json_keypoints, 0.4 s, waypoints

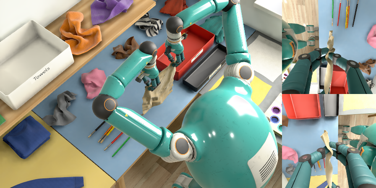R 366 -130 298, -3 0 -100, -100 1 3, 0, tips 0 -5 143, 12 6 145, -12 6 145. L 369 44 296, -1 0 -100, 100 0 -1, 0, tips 0 5 143, 12 -8 145, -12 -7 146. Base. Camera -264 768 1614, 39 -41 -82, -76 -65 -4
{"right": {"points": [369.9, -129.3, 417.8, 376.0, -129.7, 297.5, 356.1, -129.5, 298.2], "thumb": [0.0, -5.0, 143.2], "index": [11.5, 6.4, 144.9], "middle": [-11.5, 6.4, 145.0]}, "left": {"points": [370.8, 43.6, 416.0, 379.1, 43.7, 295.9, 359.1, 43.8, 296.2], "thumb": [0.0, 5.0, 143.3], "index": [11.5, -8.0, 145.3], "middle": [-11.5, -7.3, 145.8]}, "base": [0.0, 0.0, 0.000]}

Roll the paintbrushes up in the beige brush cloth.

{"right": {"points": [370.0, -129.2, 417.6, 376.1, -129.6, 297.4, 356.1, -129.4, 298.0], "thumb": [0.0, 3.9, 138.4], "index": [11.5, -2.1, 141.1], "middle": [-11.5, -2.6, 140.9]}, "left": {"points": [370.8, 43.6, 416.1, 379.3, 43.7, 295.9, 358.9, 43.8, 296.2], "thumb": [0.0, -2.5, 139.9], "index": [11.5, -1.8, 142.8], "middle": [-11.5, 0.6, 142.5]}, "base": [0.0, 0.1, 0.000]}
